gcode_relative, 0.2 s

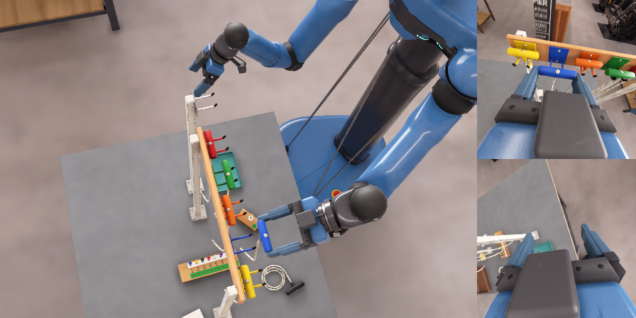R 544 -314 320, 56 -11 -82, -47 -86 -20, 94. L 719 256 676, 86 -31 -41, -35 -94 -3, 69. Base. Camera 969 379 1804, -24 -25 -94, -82 57 6

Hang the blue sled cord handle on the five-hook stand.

T1 G91 G1 X0.0 Y0.0 Z0.0 A0.0 B0.0 C0.0 S94.0
T2 G91 G1 X20.7 Y-8.3 Z-1.8 A-0.7 B0.5 C0.3 S57.9
